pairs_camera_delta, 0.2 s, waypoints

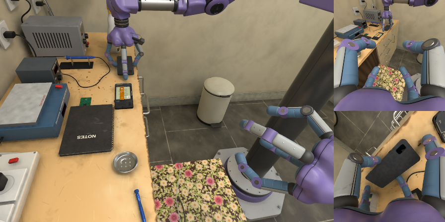R -204 -232 946, -7 73 68, -98 6 -17, 70, tips 0 -45 179, 116 0 177, 0 45 178, -116 0 177. L 207 56 440, -54 -38 75, 54 -84 -4, 105, tips 0 63 179, 63 0 179, 0 -62 179, -62 0 179. Camera 1264, 8 -72 -68

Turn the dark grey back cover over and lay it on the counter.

R: position x=+0 y=+2 z=+1 rotation rx=+0.0 ry=-0.2 rz=+0.2 grip=-15 thumb thumb_x=+0 thumb_y=+18 thumb_z=-7 index index_x=+0 index_y=+0 index_z=+0 middle middle_x=+0 middle_y=-23 middle_z=-9 ring ring_x=-1 ring_y=+0 ring_z=-1 | L: grip=-1 thumb thumb_x=+0 thumb_y=+0 thumb_z=+0 index index_x=+0 index_y=+0 index_z=+0 middle middle_x=+0 middle_y=+0 middle_z=+0 ring ring_x=+0 ring_y=+0 ring_z=+0
